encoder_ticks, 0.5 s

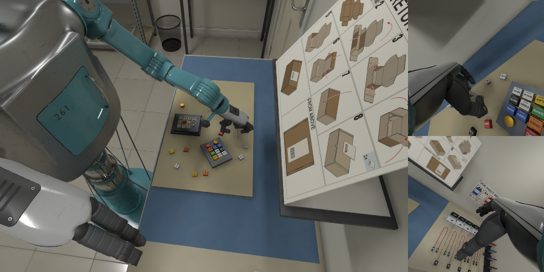R joints 126 54 -80 97 -92 97 -137, 472 -287 529, 0 0 -100, 100 0 0, 96, tips 15 -12 123, 21 106 124, 4 106 125. L joints 33 19 -31 91 5 -81 45, 552 210 76, 0 0 -100, -96 -27 0, 22, tips 16 -21 107, 17 -73 108, 7 -44 74. Torso joints 404. Base. Camera 628 -307 818, -20 52 -83, 95 32 -3
3480,2663,1141,3151,1002,3149,484,96,15,-12,123,21,106,124,4,106,125,2423,2264,1695,3086,2102,1127,2563,22,16,-21,107,17,-73,108,7,-44,74,404,0,0,2048

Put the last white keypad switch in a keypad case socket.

3479,2663,1141,3151,1002,3149,484,96,15,-12,123,21,106,124,4,106,125,2485,2227,1688,2937,2112,1215,2529,13,18,-26,107,18,-63,108,7,-44,73,404,0,0,2048
